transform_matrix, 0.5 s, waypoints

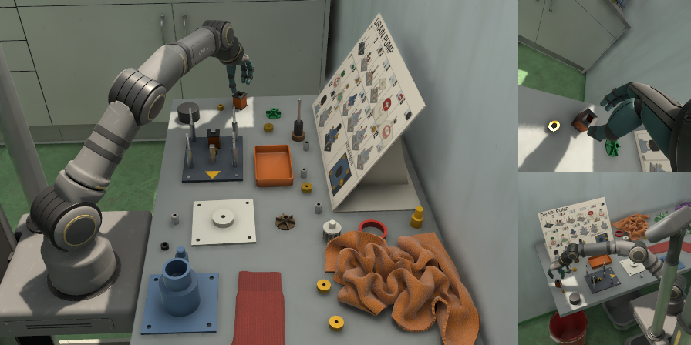R 385 520 71, 0 0 -100, 53 85 0, 42, tips 13 12 104, 17 66 105, 3 67 105. Base. Camera 410 -754 809, 1 77 -63, 100 -3 -1
matrix: -0.850 0.527 0.002 0.385 0.527 0.850 -0.001 0.520 -0.002 0.000 -1.000 0.071; gripper: 0.042; thumb: 0.013 0.012 0.104; index: 0.017 0.066 0.105; middle: 0.003 0.067 0.105
base: 0.000 0.000 0.000

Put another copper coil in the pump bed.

matrix: -0.850 0.526 0.003 0.384 0.526 0.850 0.000 0.520 -0.003 0.001 -1.000 0.048; index: 0.017 0.067 0.105; middle: 0.003 0.066 0.105
